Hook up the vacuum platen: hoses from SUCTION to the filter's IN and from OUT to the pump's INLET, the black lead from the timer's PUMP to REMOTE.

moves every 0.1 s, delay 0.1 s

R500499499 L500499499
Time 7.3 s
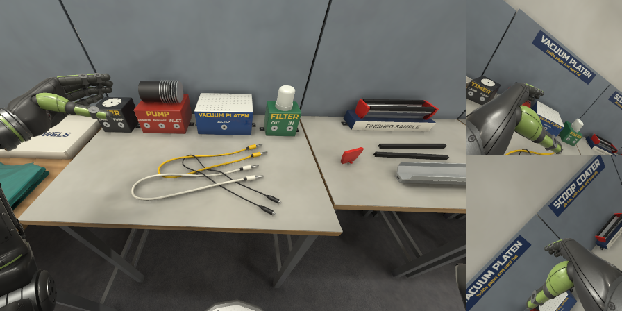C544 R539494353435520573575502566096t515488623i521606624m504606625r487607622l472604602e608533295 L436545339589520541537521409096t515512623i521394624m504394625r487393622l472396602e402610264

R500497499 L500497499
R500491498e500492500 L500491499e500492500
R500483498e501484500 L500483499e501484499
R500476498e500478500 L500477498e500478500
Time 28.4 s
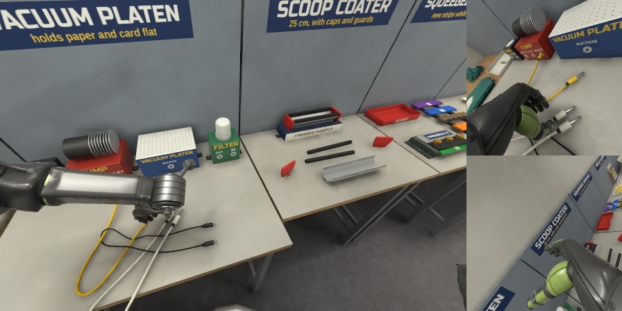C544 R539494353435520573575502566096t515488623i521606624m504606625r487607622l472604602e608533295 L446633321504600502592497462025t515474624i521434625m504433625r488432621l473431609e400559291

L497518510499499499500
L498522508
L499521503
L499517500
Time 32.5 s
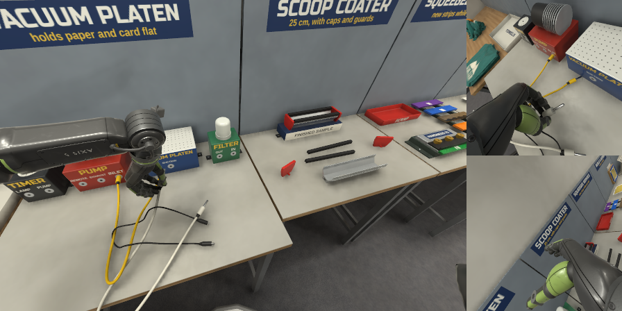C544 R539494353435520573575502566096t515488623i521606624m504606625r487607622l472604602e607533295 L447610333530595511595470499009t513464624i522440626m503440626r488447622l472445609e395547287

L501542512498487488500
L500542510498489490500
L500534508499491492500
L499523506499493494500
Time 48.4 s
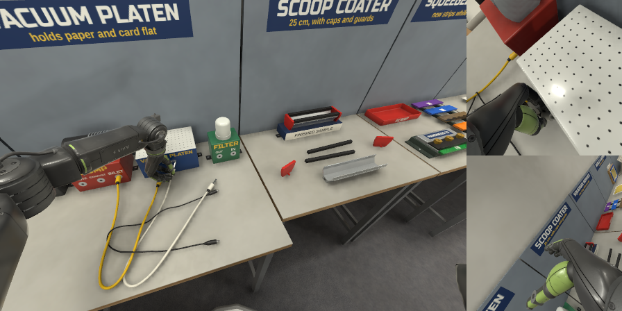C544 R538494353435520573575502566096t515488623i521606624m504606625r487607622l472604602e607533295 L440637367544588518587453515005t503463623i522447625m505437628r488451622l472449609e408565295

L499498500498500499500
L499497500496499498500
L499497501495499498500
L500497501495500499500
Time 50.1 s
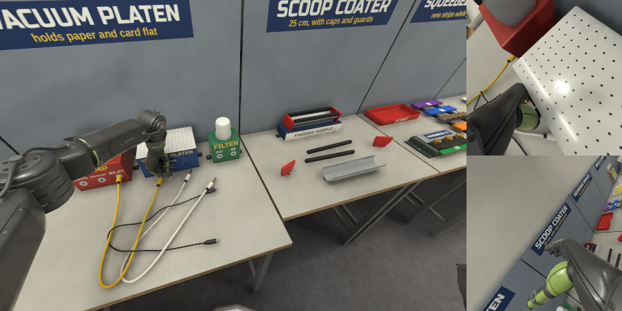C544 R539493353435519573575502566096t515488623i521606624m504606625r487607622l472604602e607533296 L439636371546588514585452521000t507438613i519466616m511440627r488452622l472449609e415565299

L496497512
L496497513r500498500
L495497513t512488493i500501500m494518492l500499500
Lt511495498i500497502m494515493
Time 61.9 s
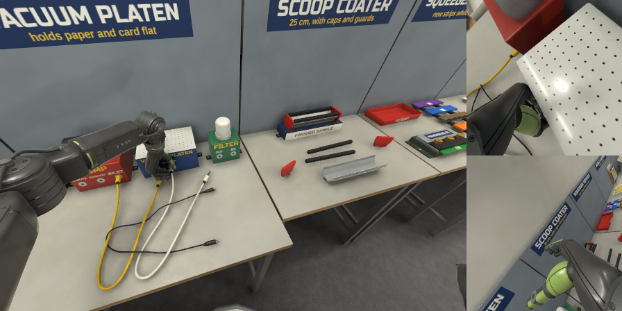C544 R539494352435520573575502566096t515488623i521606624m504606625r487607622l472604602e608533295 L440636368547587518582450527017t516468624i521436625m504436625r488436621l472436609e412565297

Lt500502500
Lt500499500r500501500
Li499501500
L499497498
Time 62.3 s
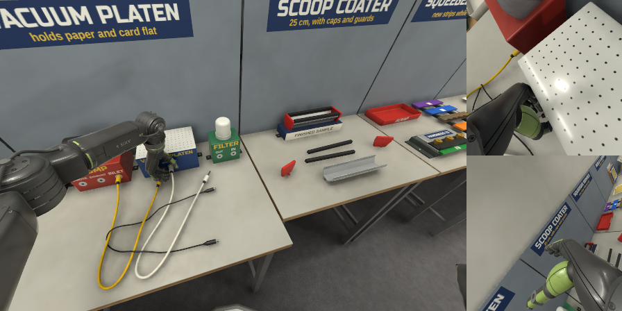C544 R539494353435520573575502566096t515488623i521606624m504606625r487607622l472604602e608533295 L440636368547587518582450527027t515474625i522433625m504433625r488432621l472431609e411565297

L497491492
L495483485
L496476475502499502500
L500472465503499504500
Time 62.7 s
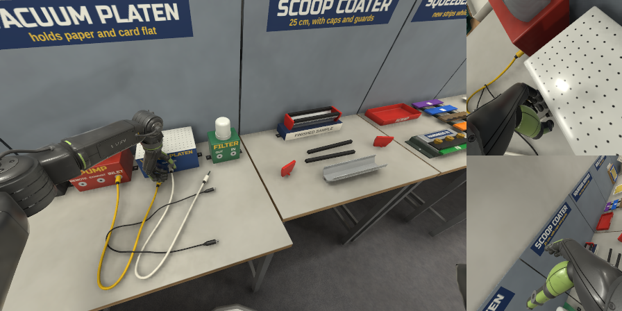C544 R539494353434520573575502566096t515488623i521606624m504606625r487607622l472604602e607533295 L439634366547587518582450527025t515473625i521433625m504433625r488433622l472431609e407563295

L507471460503499504500
L513471459502499503500
L517473460499500500500
L518476464497501497500
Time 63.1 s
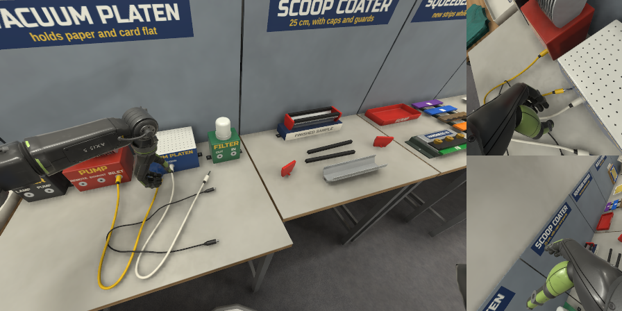C544 R539494353434520573575502567096t515488623i521606624m504606625r487607622l472604602e608533295 L442621350542588523584453526025t515473625i521433625m504433625r488433622l472431609e396557288

L516482471496502496500
L512486480497502496500e496492496
L507492489
hold
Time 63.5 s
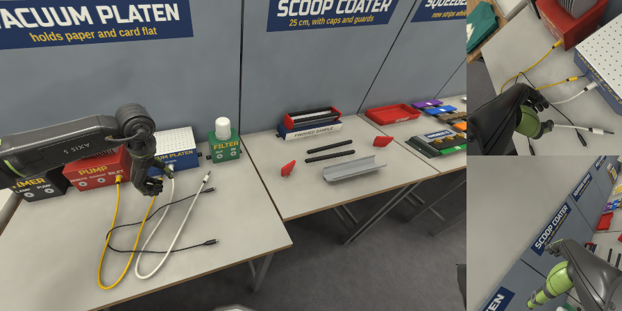C544 R539494353434520573575502566096t515488623i521606624m504606625r487607622l472604602e608533295 L449612338546587519583450527025t515473625i521433625m504433625r488433622l472431609e393553285

hold
hold
B500500497
B499500487
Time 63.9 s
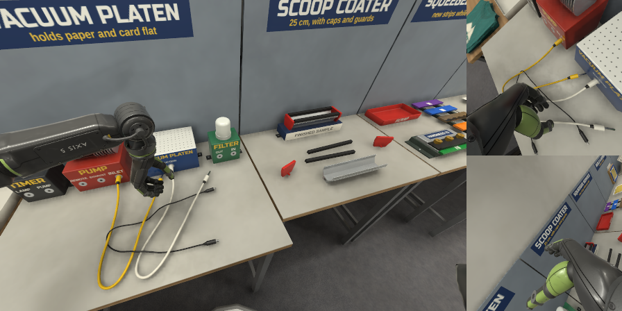C544 R539494353435520573575502566096t515488623i521606624m504606625r487607622l472604602e608533295 L449612337547586518582450527025t515473625i521433625m504433625r488433622l472431609e393553285

B499500472
B499500457
B498500445
B498501436
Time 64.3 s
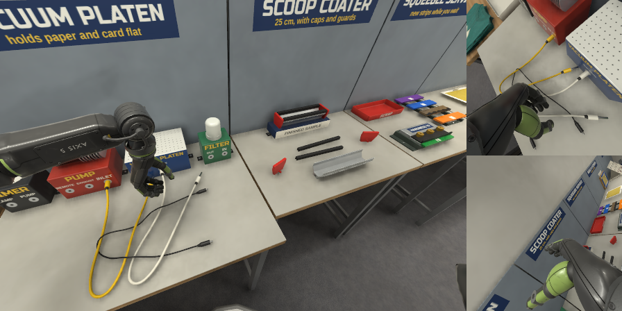C544 R538494353435520573575502566096t515488623i521606624m504606625r487607622l472604602e609533293 L450612337547586518582450527025t515473625i521433625m504433625r488433622l472431609e394553287

B498501430
B497501428
B497500428
B498500430
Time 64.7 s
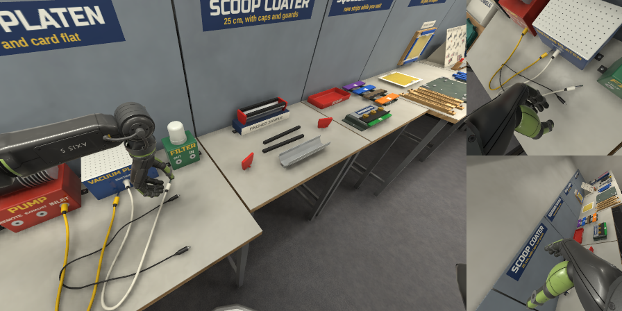C544 R539494353435520573575502566096t515488623i521606624m504606625r487607622l472604602e608533295 L449612337547586518582450527025t515473625i521433625m504433625r488433622l472431609e393553285

B498500437
B498501446
B498501459
B499500472
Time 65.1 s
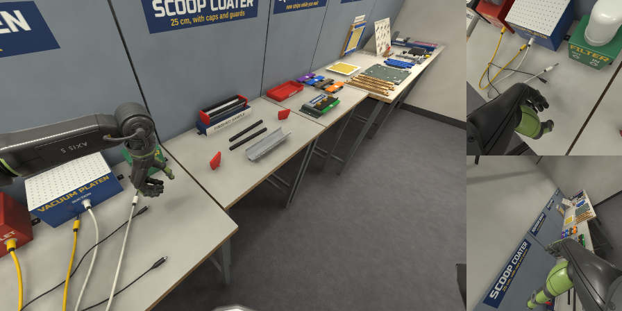C544 R539494353434520573575502566096t515488623i521606624m504606625r487607622l472604602e607533295 L449612337547587518582450527025t515473625i521433625m504433625r488433622l472431609e392553285

B500500487
hold
hold
hold
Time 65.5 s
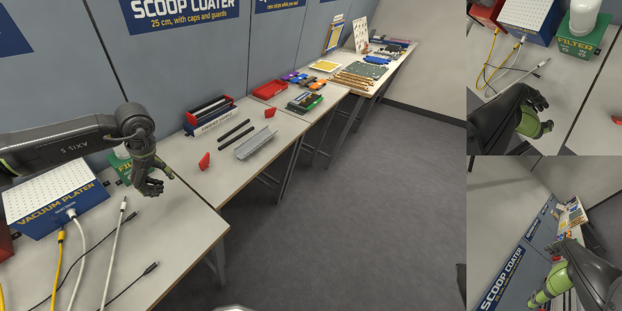C544 R539494353434520573575502566096t515488623i521606624m504606625r487607622l472604602e607533295 L449612337547587518582450527025t515473625i521433625m504433625r488433622l472431609e392553285

hold
hold
hold
hold
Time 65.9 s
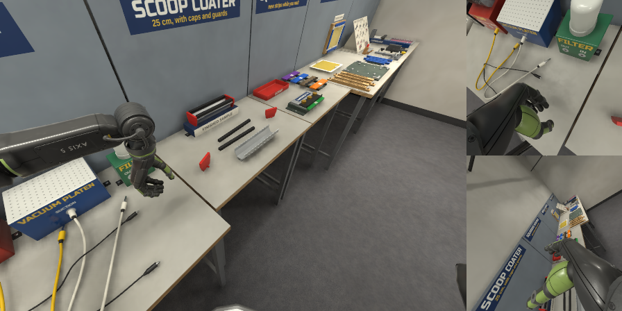C544 R538494353435520573575502566096t515488623i521606624m504606625r487607622l472604602e608533295 L449612337547586518582450527025t515473625i521433625m504433625r488433622l472431609e393553285

hold
L490501497503499505500
L479503494506498510500
L468505492510497516500
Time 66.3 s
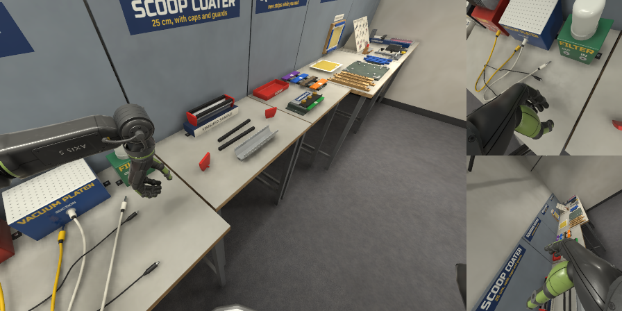C544 R539494353435520573575502566096t515488623i521606624m504606625r487607622l472604602e607533295 L446612336542588521584453526025t515473625i521433625m504433625r488433622l472431609e392553284

L460508491512497521500
L457510491511497523500
L457511491507497522500
L457514493500498518500
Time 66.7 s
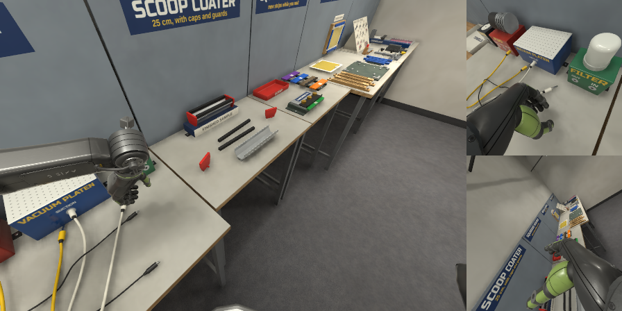C544 R539494353435520573575502566096t515488623i521606624m504606625r487607622l472604602e608533295 L429617334514592536594476524025t515473625i521433625m504433625r488433622l472431609e388552280

L457517494493500513500
L462521496484502506500
L468524497479502501500
L480523499481502498500
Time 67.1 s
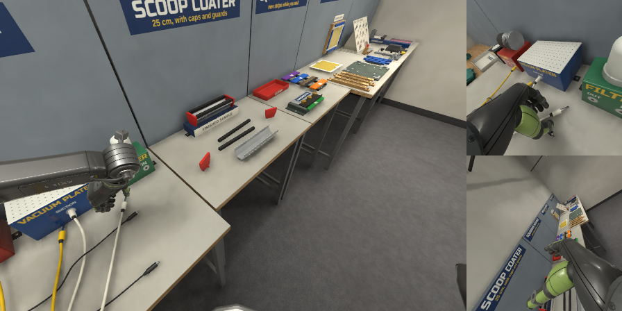C544 R539494353435520573575502566096t515488623i521606624m504606625r487607622l472604602e608533295 L411625331500598522597495524025t515473625i521433625m504433625r488433622l472431609e385554277

L491518500486502498500
L497509500493501499500
L500502499
L501499499500500500500
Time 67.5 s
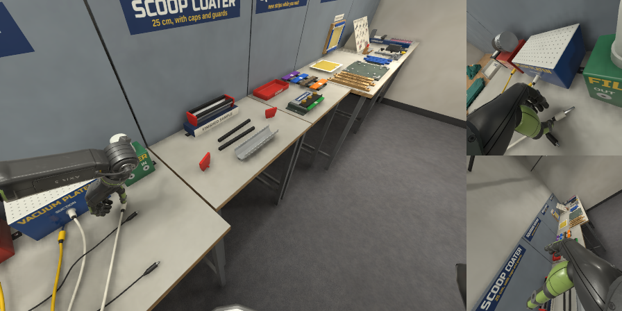C544 R538494353435520573575502566096t515488623i521606624m504606625r487607622l472604602e608533295 L406632331502600504597497523025t515473625i521433625m504433625r488433622l472431609e387556279

hold
L500500500
L499509503
L498518506500501500500
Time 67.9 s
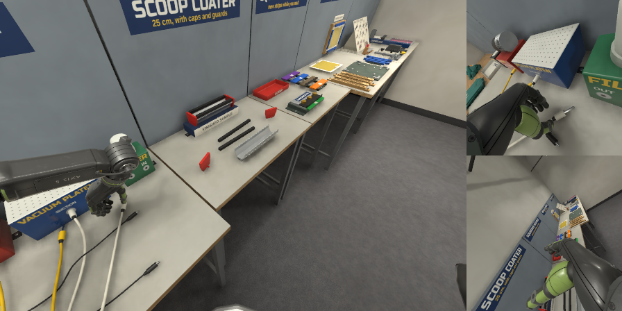C544 R539494353435520573575502566096t515488623i521606624m504606625r487607622l472604602e608533295 L407633331502600504597497523025t515473625i521433625m504433625r488433622l472431609e387557279

L498522504
L500520501
L500516499
L500512499
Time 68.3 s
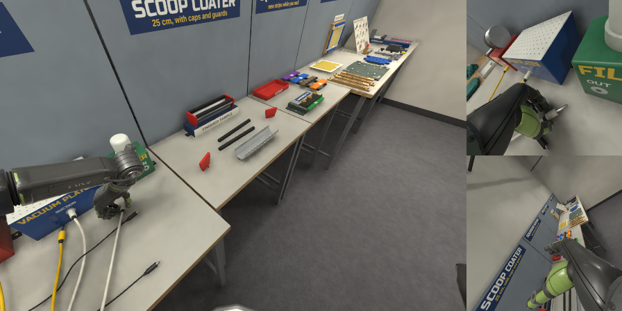C544 R539494353435520573575502566096t515488623i521606624m504606625r487607622l472604602e608533295 L406642332502600504597497522025t515473625i521433625m504433625r488433622l472431609e389561281

L500507499
hold
hold
Lm500500501
Lt500494500i500504501m500504501r500505500l500505500
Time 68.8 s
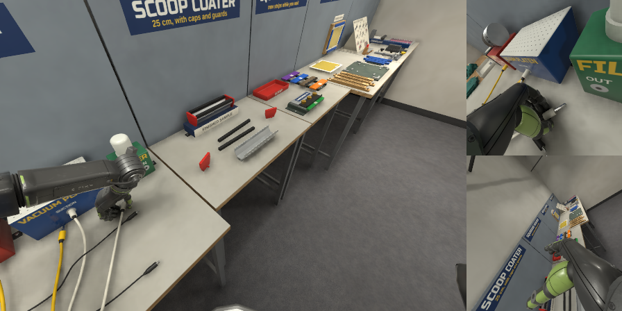C544 R539494353435520573575502566096t515488623i521606624m504606625r487607622l472604602e607533295 L406644333501600504597498522025t515473625i521434625m504433625r488433622l472431609e389562282

hold
L501503499i500505500m500504501r500505500l500506500
Lt500495500i501508499m500505500r500505500l501506500
L502504499500501499500t500495500m500505500r500505500l501506500
